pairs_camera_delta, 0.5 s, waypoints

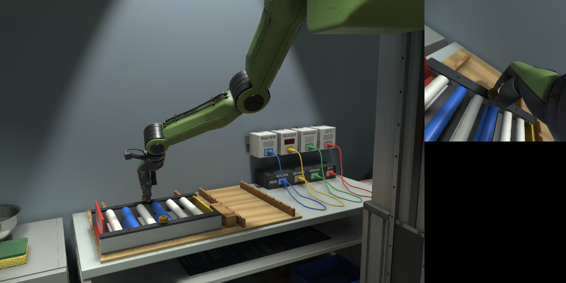R -203 169 1107, 3 98 18, -39 -16 91, 10, tips 15 30 125, 15 65 125, 7 45 70, -10 41 62. Base. Camera 437, -3 -98 -18

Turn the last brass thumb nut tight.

position x=-1 y=+0 z=-1 rotation rx=+0.0 ry=+0.0 rz=+0.1 grip=+3 thumb thumb_x=-12 thumb_y=+0 thumb_z=-1 index index_x=+12 index_y=+2 index_z=+0 middle middle_x=+0 middle_y=+0 middle_z=-1 ring ring_x=+0 ring_y=+0 ring_z=+0
